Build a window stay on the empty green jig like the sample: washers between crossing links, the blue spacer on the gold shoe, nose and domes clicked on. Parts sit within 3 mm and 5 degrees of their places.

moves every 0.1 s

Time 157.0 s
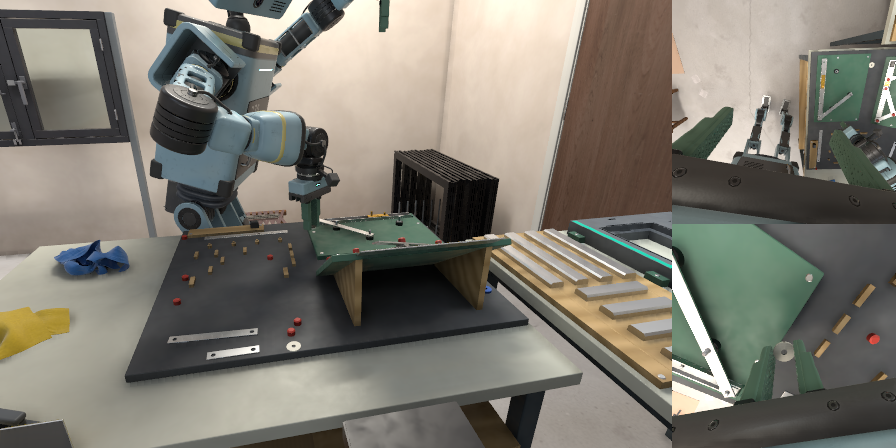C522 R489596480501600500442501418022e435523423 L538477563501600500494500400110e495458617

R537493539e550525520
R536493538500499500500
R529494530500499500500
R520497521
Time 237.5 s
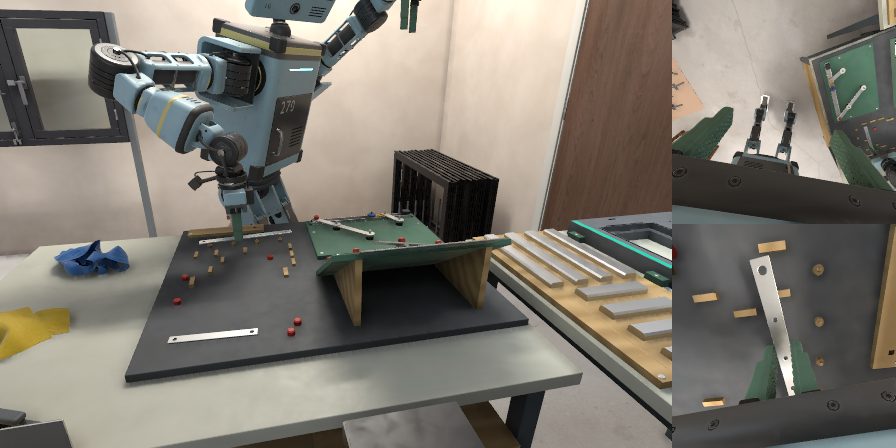C522 R442599466501600499470501595016e377504483 L558477569501600500463500407110e534458634

B500463527
B501464527
B501466526
B500469523
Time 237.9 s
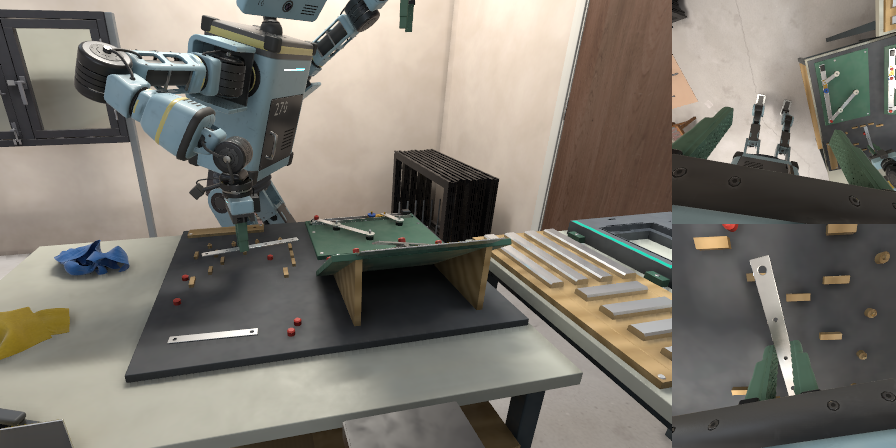C522 R449599450501600499462501592016e383504463 L555477563501600500472500404110e526458626

B500472521
B500476518
B500480515
B500484512
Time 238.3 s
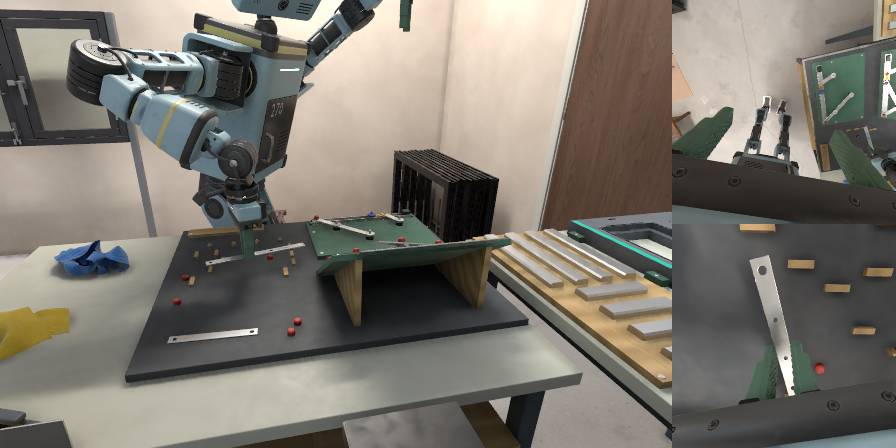C522 R454599441501600499457501590016e387504450 L553477560501600500477500403110e521458621

B500490508
B500496503
hold
hold
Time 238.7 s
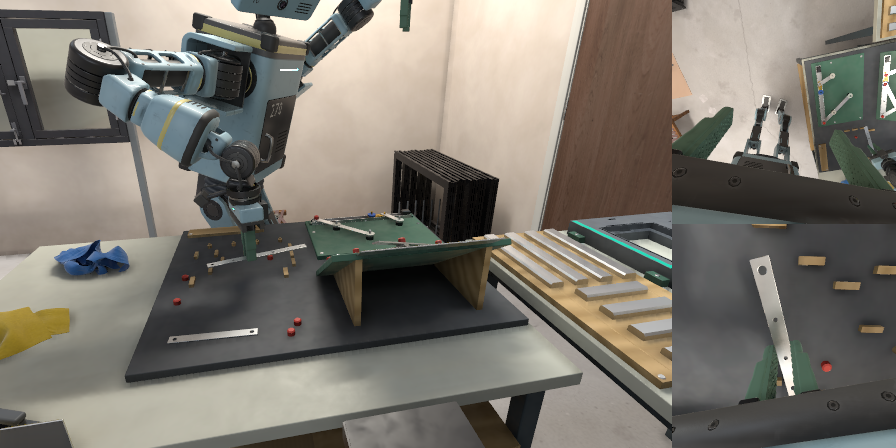C522 R454599440501600499456501590016e388504447 L553477559501600500478500403110e520458619

hold
hold
R503492501500495500500
R508485505500488500500
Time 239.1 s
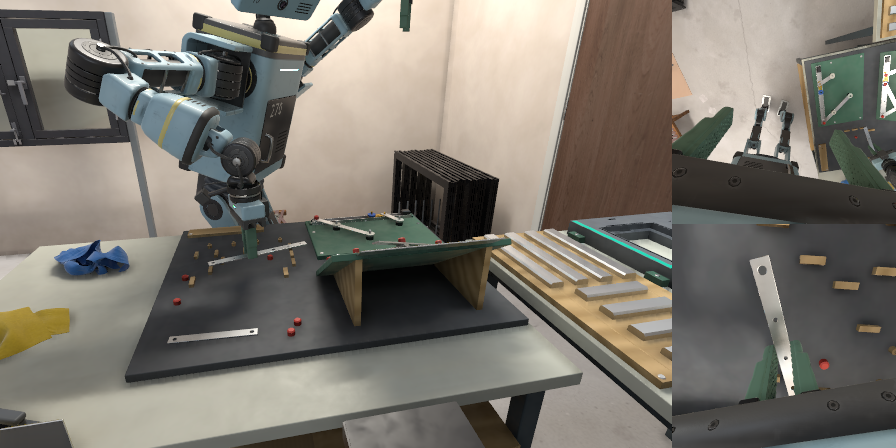C522 R455598440501600499454501589016e388504447 L553477559501600500478500403110e520458620

R517486511500478500500
R524493516500469500500
R528497518500464500500
R529499518500464500500
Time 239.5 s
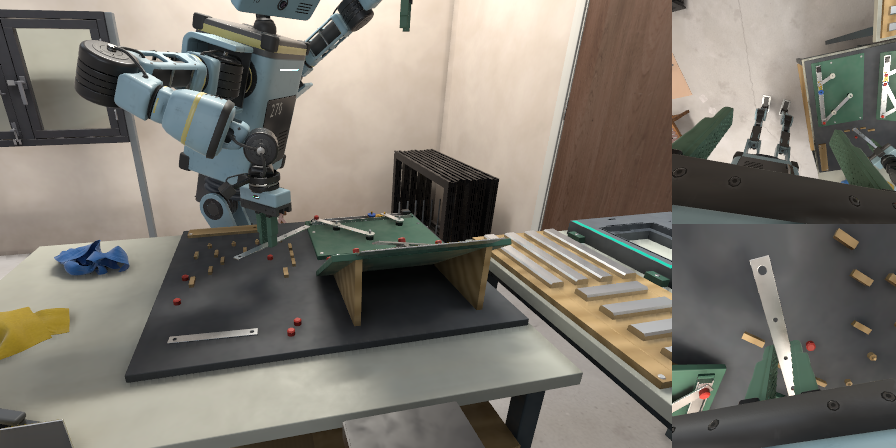C522 R466594447501600499417501556016e394505444 L553477560501600500478500403110e520458620

R530499519500463500500
R529499519500463500500
R529500518501464500500
R528500518501465500500
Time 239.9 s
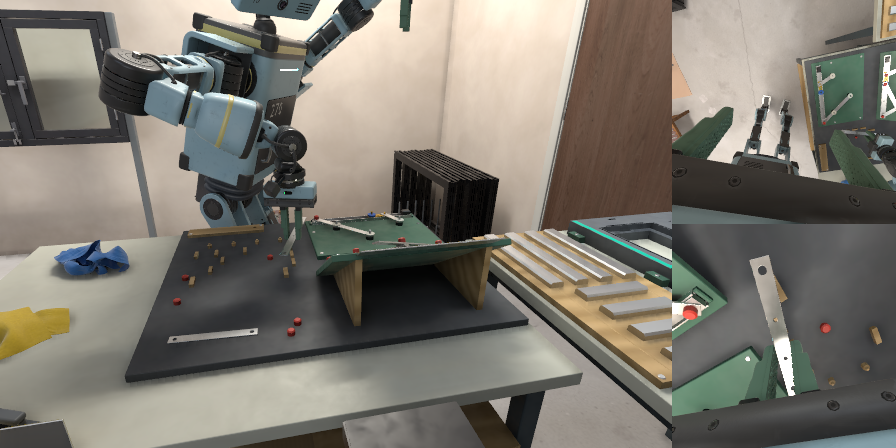C522 R479594455501600500400501505016e407508440 L553477560501600500478500403110e520458620

R529500518500464499500
R529500518500463499500
R529499518500464500500
R529499519500464500500e534505498
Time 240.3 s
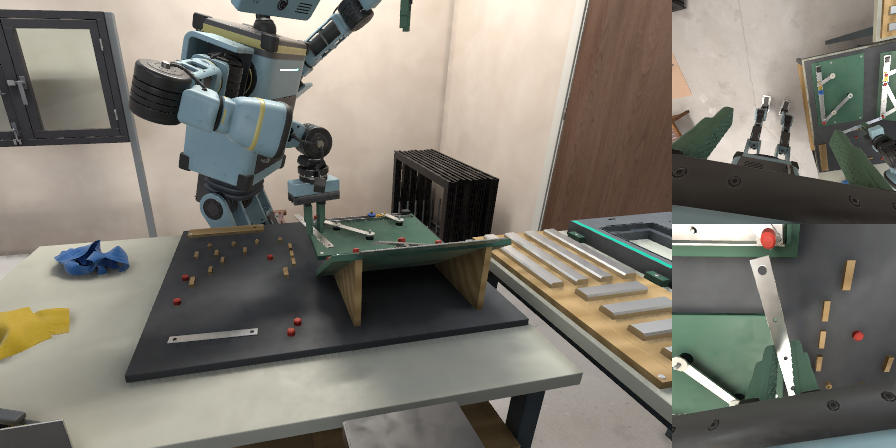C522 R491593463501600500412501452016e421512437 L553477560501600500478500403110e520458620

R529500519500464500500
R529499518500463500500
R528500518500464500500
R529500518500464499500
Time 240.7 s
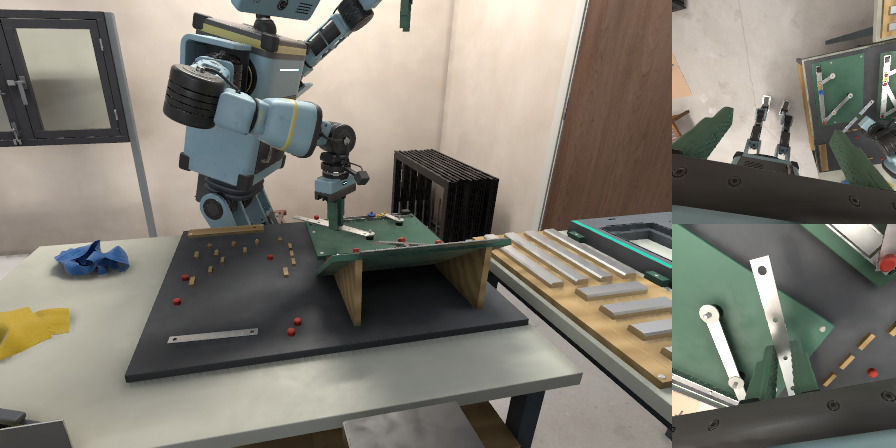C522 R504593470501600500450501414016e436514438 L553477560501600500478500403110e520458620

R528500518500464500500
R528500519500463500500
R529499519500463500500
R529499518500464499500e533501510
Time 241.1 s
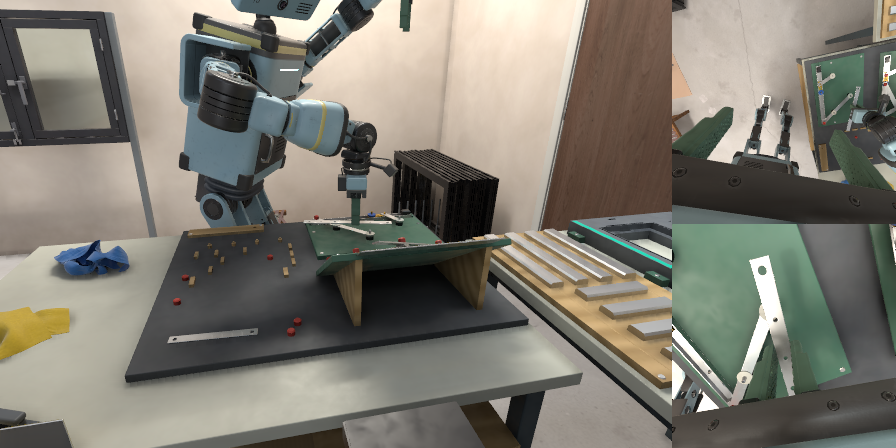C522 R516593479501600500503500400016e450517441 L553477560501600500478500403110e520458620

R529499518500464499500e533499512
R529500518500464500500
R529501519500463500500
R527504517500465500500
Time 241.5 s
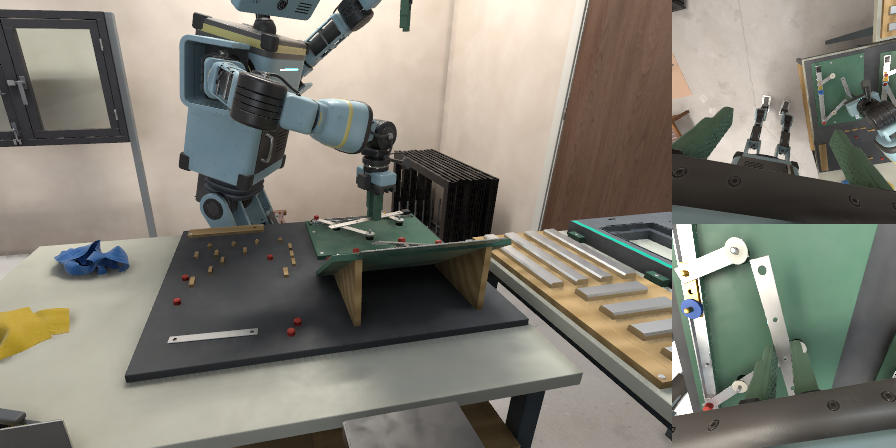C522 R529594486500600500554500416016e464517446 L553477560501600500478500403110e520458620

R520507513500472499500
R511510507500482499500
R504508503500491500500
hold
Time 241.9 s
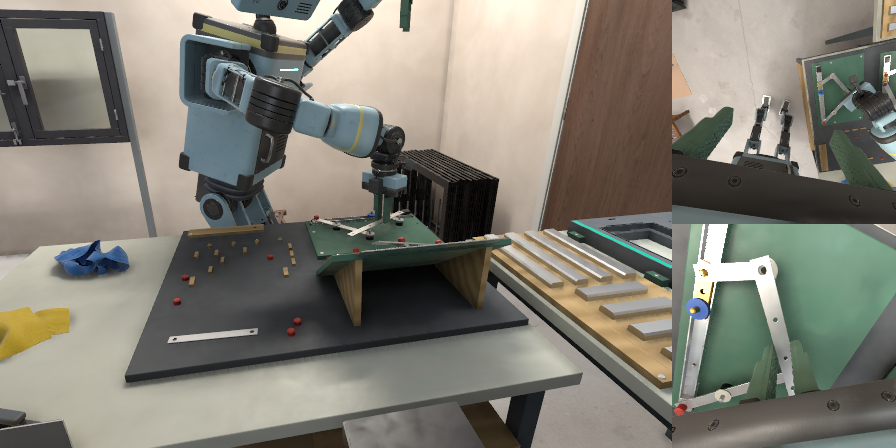C522 R533597489501600500572500431016e470520450 L553477560501600500478500403110e520458620

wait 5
R499500500
hold
hold
hold
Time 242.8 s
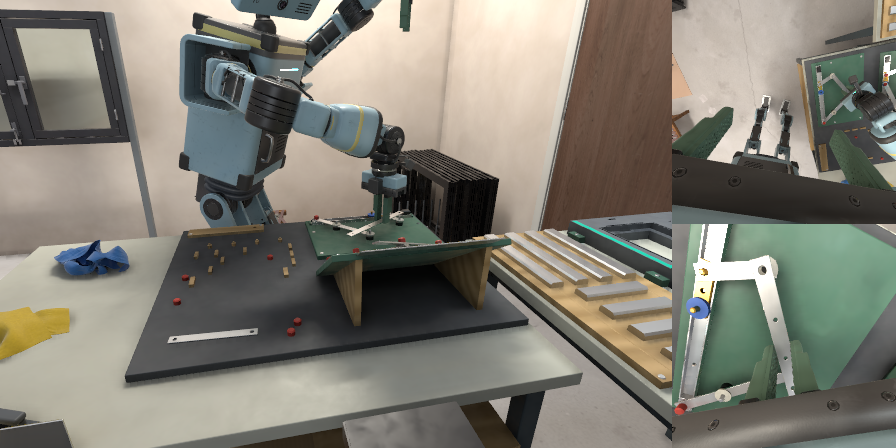C522 R533597489501600500572500431016e470520450 L553477560501600500478500403110e520458620

R501502500499499500500
R501505500
R501506500
R500506500
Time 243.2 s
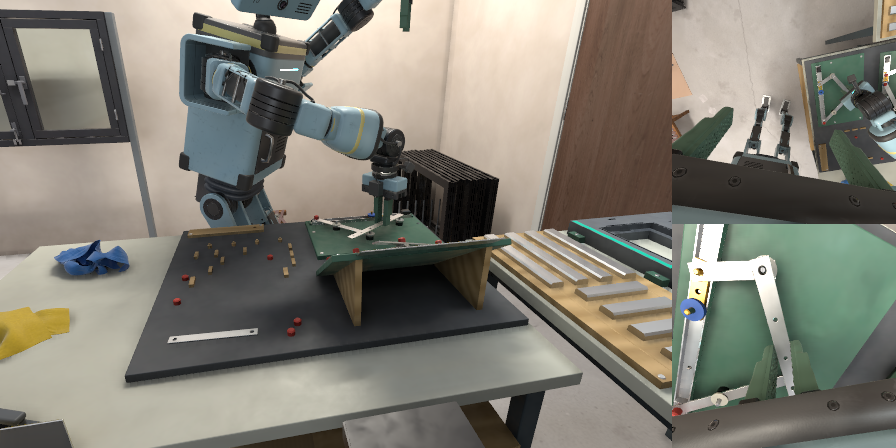C522 R534599489501600499573499431016e471520451 L553477560501600500478500403110e520458620

R500505500
R500505500
R500505501e502499501
R500505501
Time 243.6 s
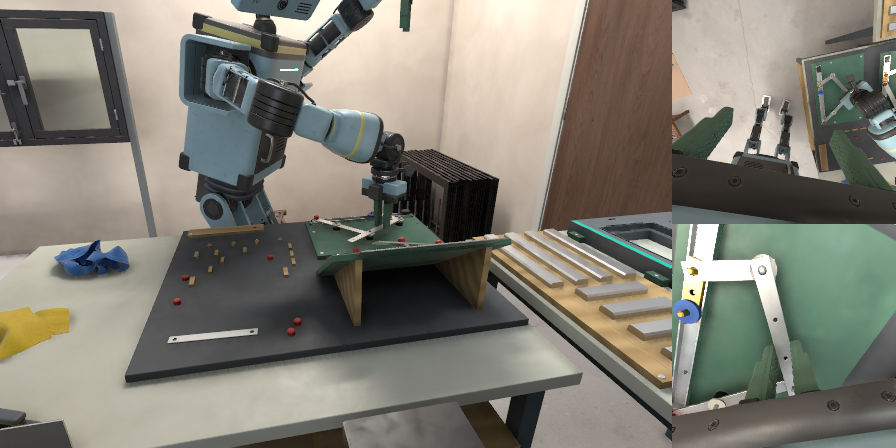C522 R533601489501600499573499431016e471521451 L553477560501600500478500403110e520458620

hold
hold
hold
R499501500500500500510
R499501500500500500508
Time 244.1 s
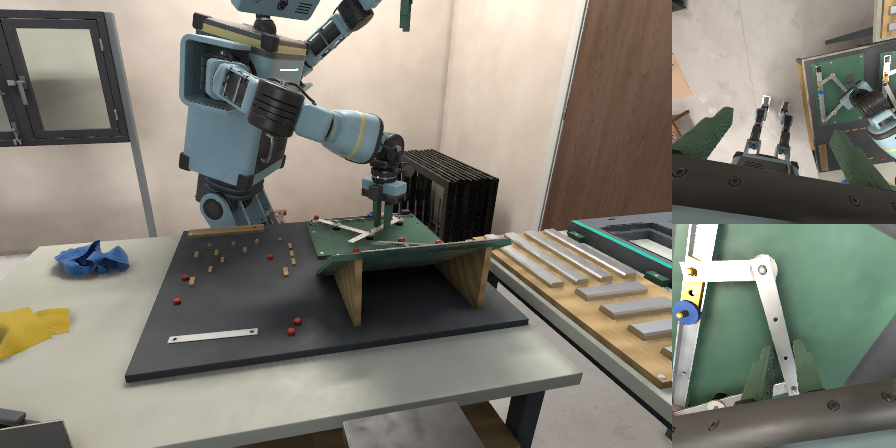C522 R533602489501600499573499431025e471521451 L553477560501600500478500403110e520458620

hold
hold
R500494499
R498485498500498500500
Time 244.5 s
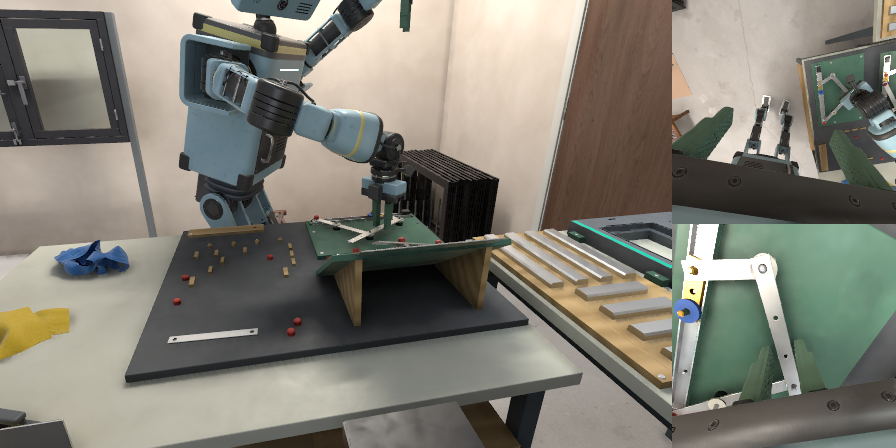C522 R533600489501600499573499431024e471521451 L553477560501600500478500403110e520458620

R488482491500494500500
R472489478500491500500
R461497469500489500500
R457500466501488500500
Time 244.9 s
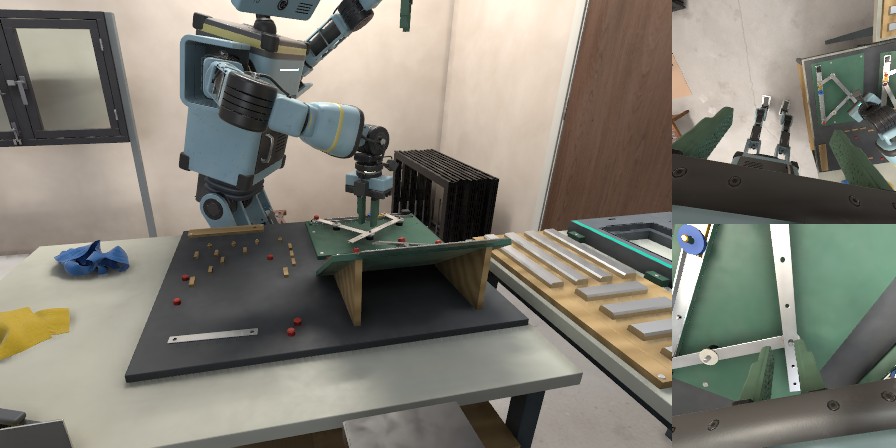C522 R521596479501600499582499442024e459517444 L553477560501600500478500403110e520458620

R457500467501488500500
R458500468500488500500
R458500467499488501500
R459500466500489501500
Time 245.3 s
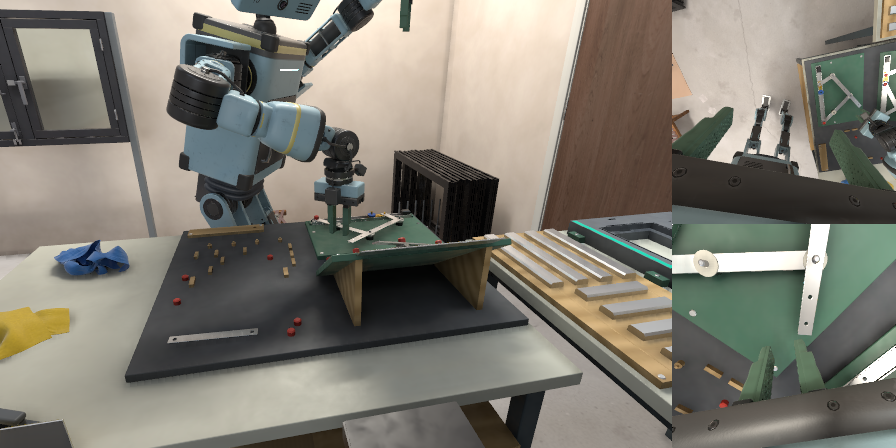C522 R502596465501600499591499458024e437515438 L553477560501600500478500403110e520458620

R460500464500489500500
R462500463500488500500
R466500460500488500500
R469500457500488500500
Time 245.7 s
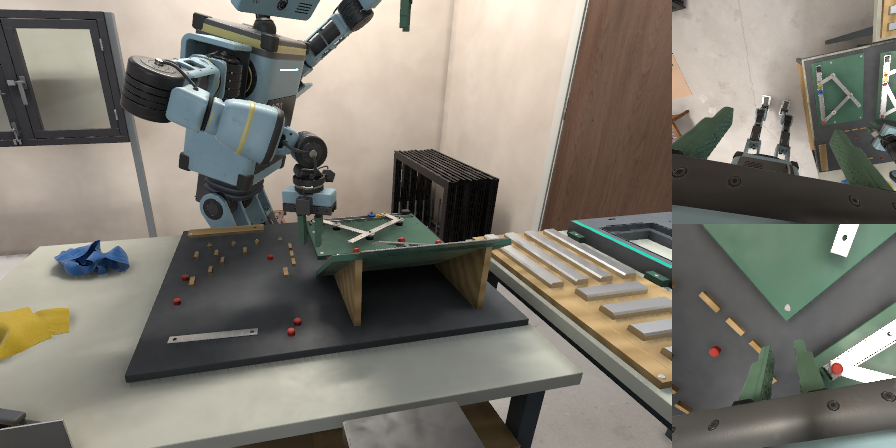C522 R486596448501600500597499474024e417511438 L553477560501600500478500403110e520458620

R474500453500488500500
R480500451500488500500
R488500449500488500500
R495500447500488500500
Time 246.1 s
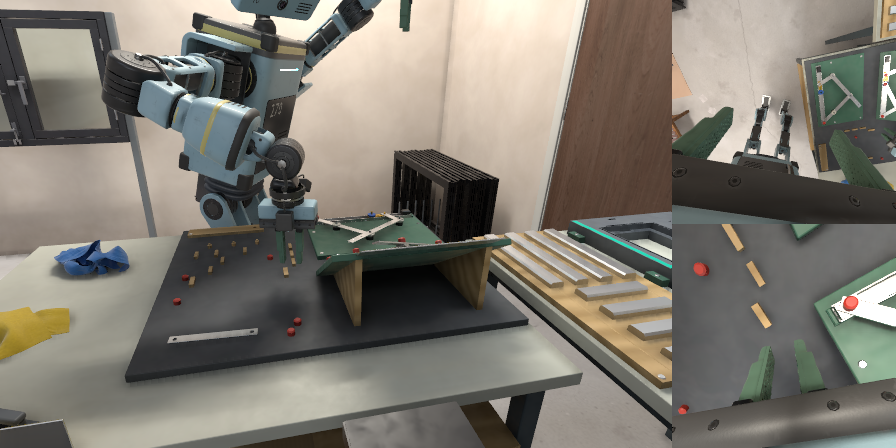C522 R478596430501600500599499490024e408509439 L553477560501600500478500403110e520458620

R502500447499488500500
R508501448499488500500
R511501448500488500500
R511502448500488500500
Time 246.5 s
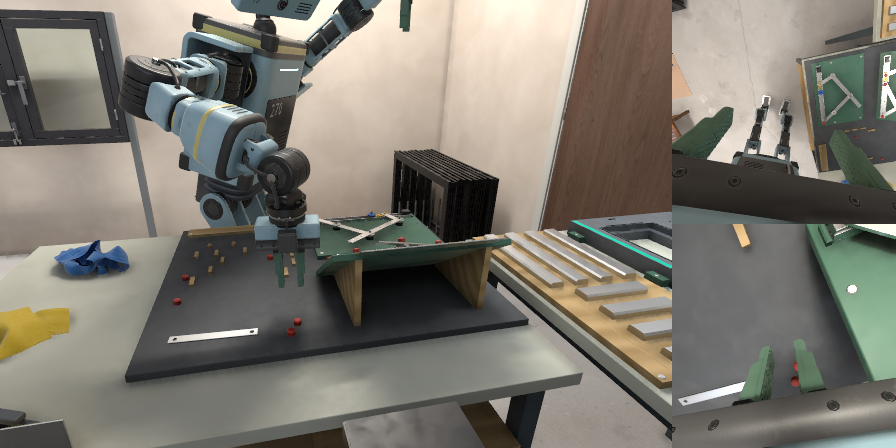C522 R481596404501600501600499509024e416511438 L553477560501600500478500403110e520458620

R510505456499489500500e533506498
R508510471499492500500
R506509485499496500500
hold
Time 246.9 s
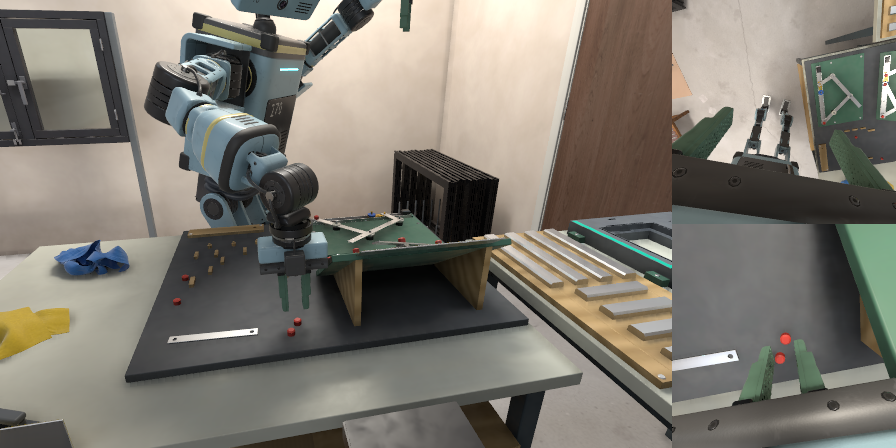C522 R484600393501600501598499519024e428514437 L553477560501600500478500403110e520458620

R501501499
hold
hold
R501508501499499500500
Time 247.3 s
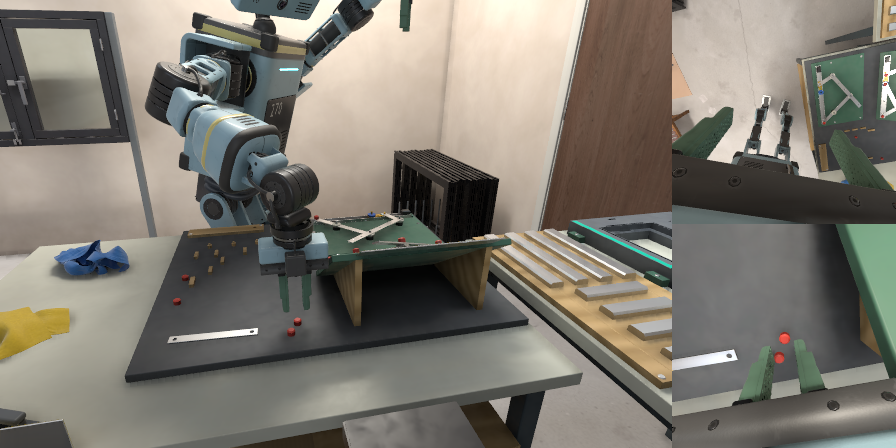C522 R484600393501600500598499519024e428514437 L553477560501600500478500403110e520458620

R501515502
R500516501
R500513500
R500510500
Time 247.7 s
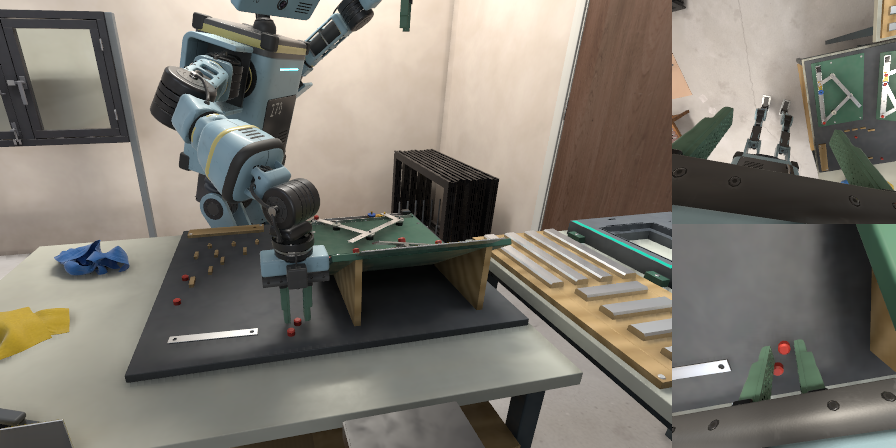C522 R484607394501600500598499520024e431516438 L553477560501600500478500403110e520458620

R500506500
R500503500
hold
hold
R500500500500500501476
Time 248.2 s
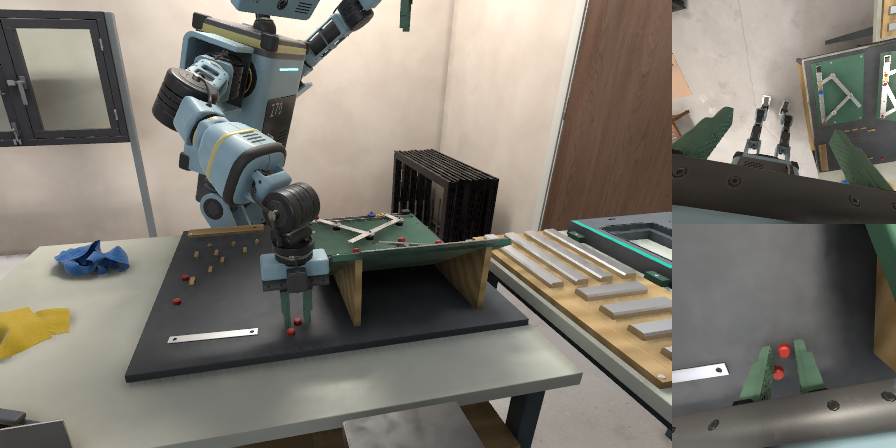C522 R484608394501600499598499520024e431517438 L553477560501600500478500403110e520458620

hold
R500500500500500500500
R500500500
hold
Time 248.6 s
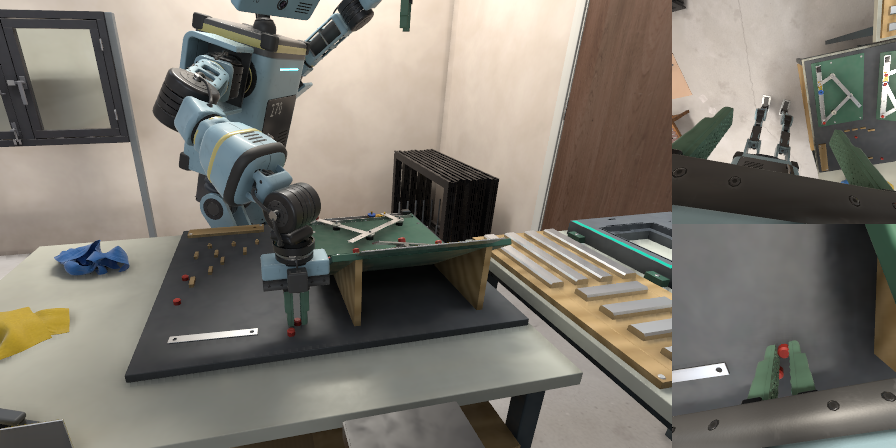C522 R484608394500600499598500520013e432517438 L553477560501600500478500403110e520458620

hold
R499490503500502500500
R498482509500504500500
R494482525500508500500
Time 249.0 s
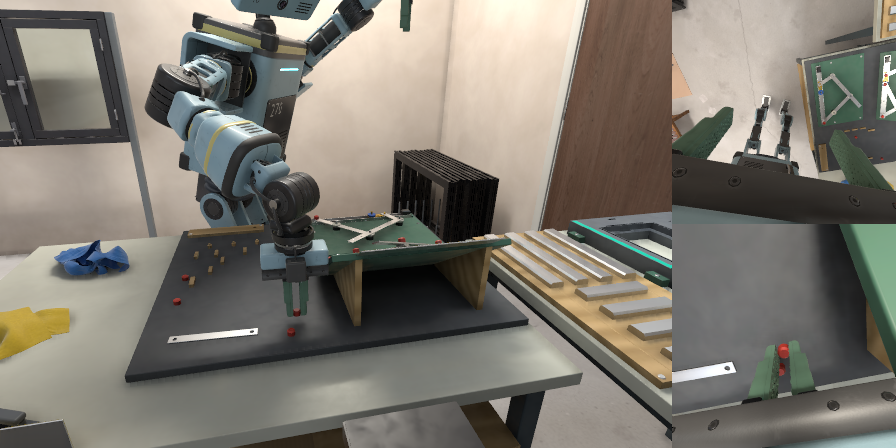C522 R484603396501600499599500515013e428515437 L553477560501600500478500403110e520458620

R491488541500512500500
R489493548501514500500
R489497551501515500500
R491499551501515500500
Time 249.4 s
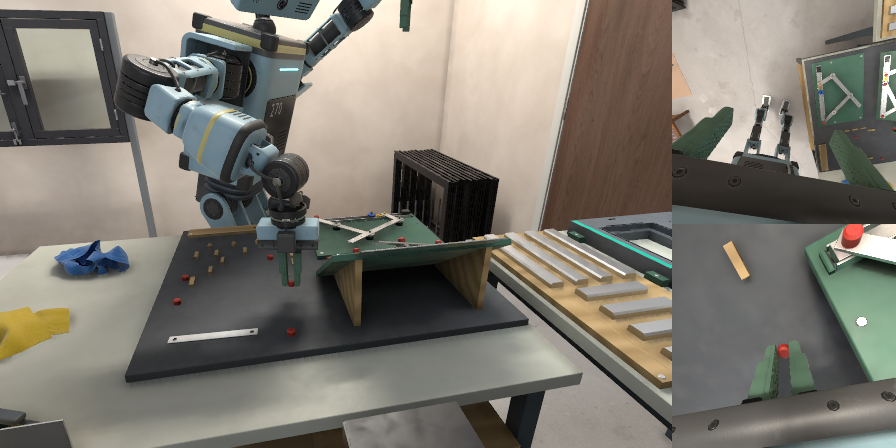C522 R479600417501600499600499495013e415511438 L553477560501600500478500403110e520458620

R494499551501515500500
R499499551501515500500
R506498552500515501500
R515497549500514501500
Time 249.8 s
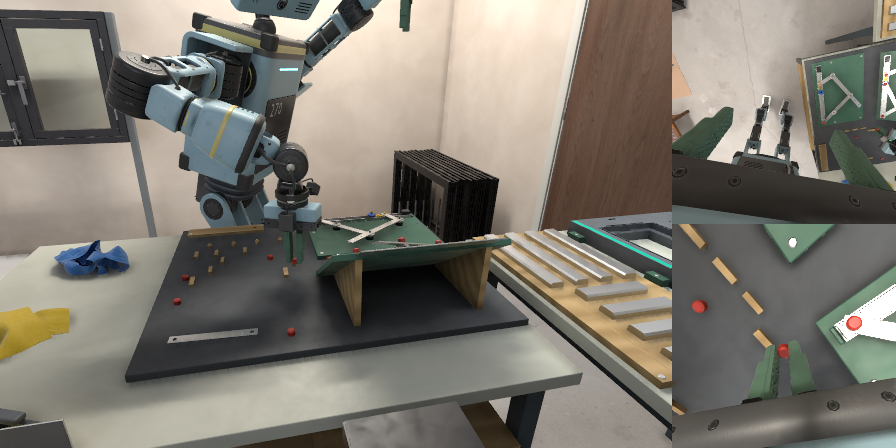C522 R480599439500600499596499473013e411510439 L553477560501600500478500403110e520458620

R522496546501514500500
R528495543501515500500
R533495539500515500500e537505497
R537494535500515500500
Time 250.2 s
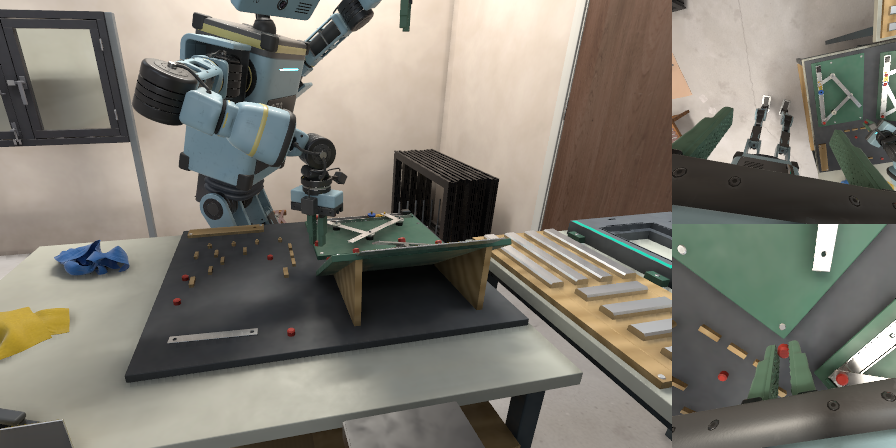C522 R494597457500600499588499453013e423512437 L553477560501600500478500403110e520458620

R540492532500515500500
R540494531501515500500
R542494531500514500500
R542493530500514500500
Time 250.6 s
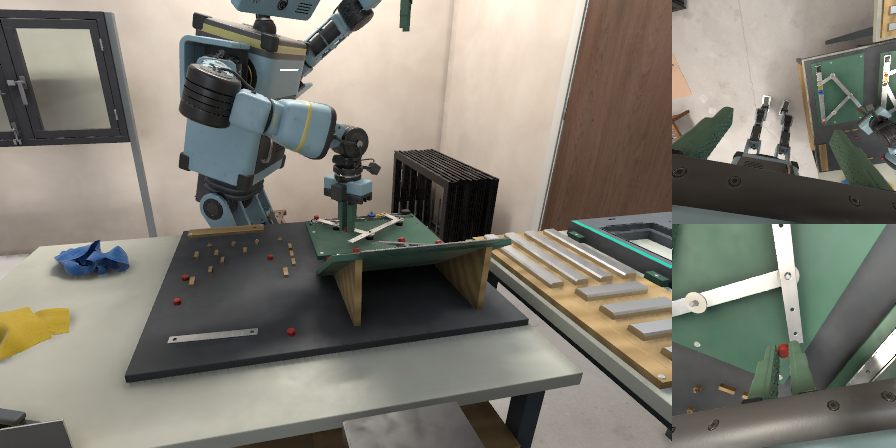C522 R511594471500600499576500435013e443514439 L553477560501600500478500403110e520458620

R540493529500514499500
R532495523500511499500e534500511
R522497516500506500500
R511498508500503500500
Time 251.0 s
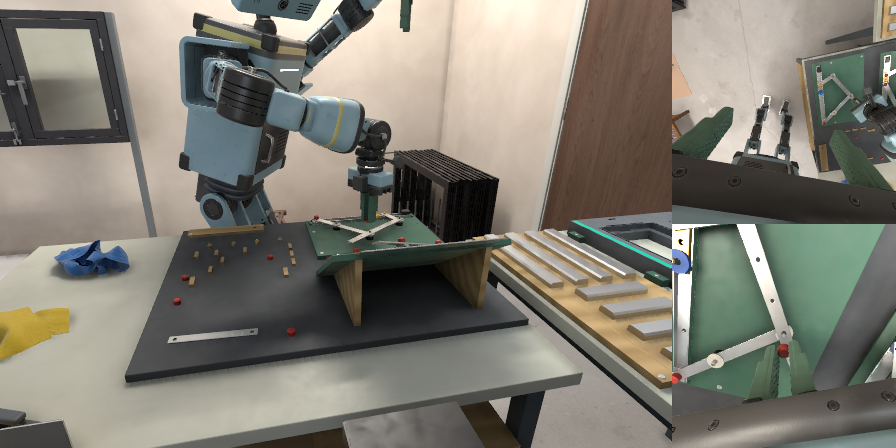C522 R524592479500600500566500425013e458515444 L553477560501600500478500403110e520458620

hold
hold
hold
R501508499
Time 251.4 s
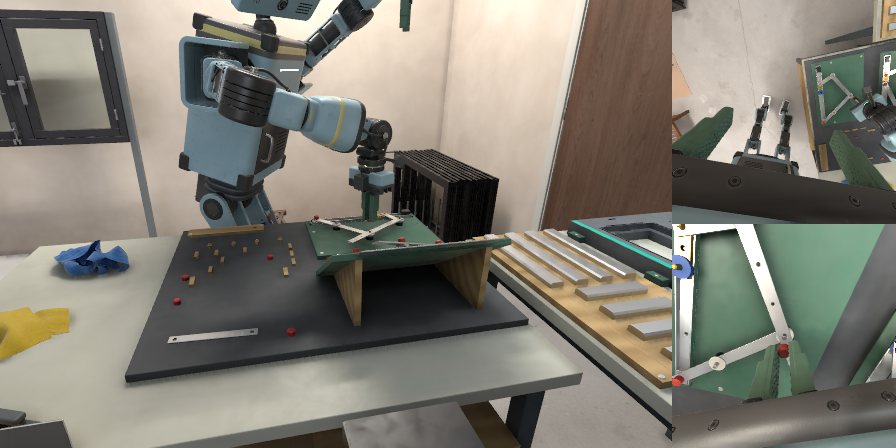C522 R524592479501600500566499425013e459515444 L553477560501600500478500403110e520458620

R501515500
R500514500
R500509500500501500500
R500507500500508500500
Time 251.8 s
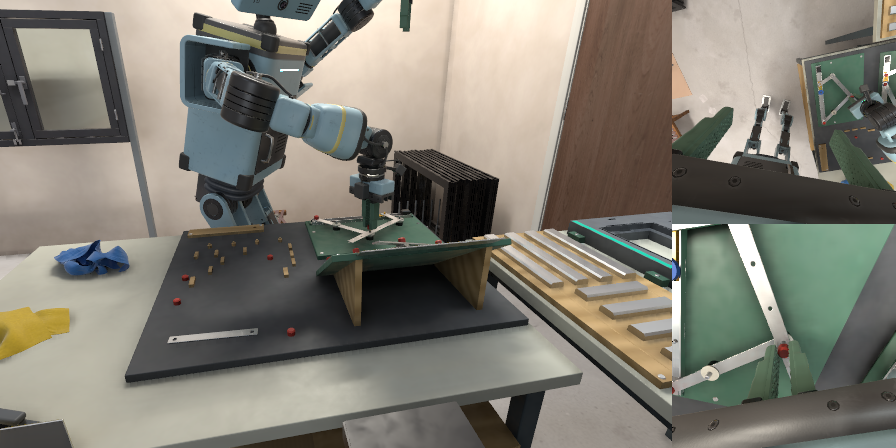C522 R524598479500600500564500423013e460517445 L553477560501600500478500403110e520458620

R500506500500515500500
R500505500500518500500
R499505500500518500500
R499505500500511500500
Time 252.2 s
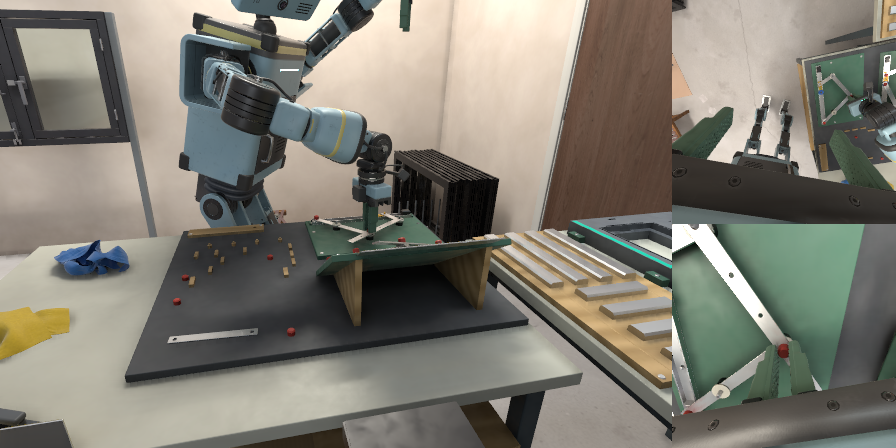C522 R524600480501600500543500410013e460519445 L553477560501600500478500403110e520458620

R500502500500504500500
hold
hold
R499503500
R499505499
